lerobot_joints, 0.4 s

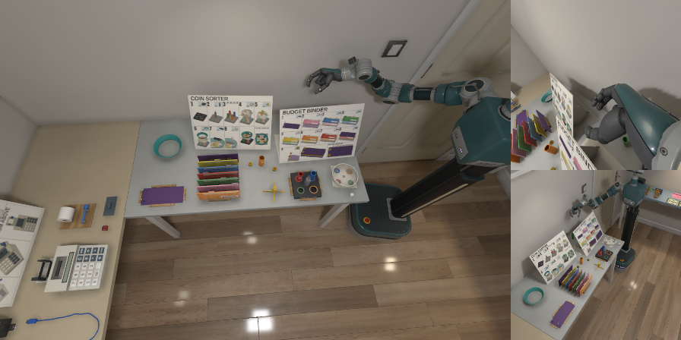R joints 44 31 -16 99 21 -74 89, 710 -226 326, 63 52 -58, 63 -78 -2, 42, tips 15 18 125, 24 75 125, 7 75 125, -10 40 66, -22 39 59. Torso joints 711. Base. Camera 889 661 1151, 4 -45 -89, -99 -12 1
{"j1.pos": 43.7, "j2.pos": 31.2, "j3.pos": -15.6, "j4.pos": 99.1, "j5.pos": 20.8, "j6.pos": -73.8, "j7.pos": 88.9, "grip.pos": 44, "thumb_x.pos": 15.1, "thumb_y.pos": 18.1, "thumb_z.pos": 124.6, "index_x.pos": 23.7, "index_y.pos": 75.2, "index_z.pos": 125.4, "middle_x.pos": 6.6, "middle_y.pos": 75.0, "middle_z.pos": 125.3, "ring_x.pos": -10.1, "ring_y.pos": 40.1, "ring_z.pos": 65.6, "little_x.pos": -21.8, "little_y.pos": 39.4, "little_z.pos": 59.2, "t1.pos": 710.6, "forward.pos": 0.0, "left.pos": 0.0, "turn_left.pos": 0.0}

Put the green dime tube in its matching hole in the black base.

{"j1.pos": 32.4, "j2.pos": 33.6, "j3.pos": -11.6, "j4.pos": 98.0, "j5.pos": 17.7, "j6.pos": -63.3, "j7.pos": 90.5, "grip.pos": 43, "thumb_x.pos": 15.0, "thumb_y.pos": 18.2, "thumb_z.pos": 124.6, "index_x.pos": 23.7, "index_y.pos": 75.8, "index_z.pos": 125.4, "middle_x.pos": 6.5, "middle_y.pos": 75.0, "middle_z.pos": 125.2, "ring_x.pos": -10.1, "ring_y.pos": 40.1, "ring_z.pos": 65.7, "little_x.pos": -21.5, "little_y.pos": 39.4, "little_z.pos": 58.8, "t1.pos": 710.4, "forward.pos": 0.1, "left.pos": 0.2, "turn_left.pos": 0.0}
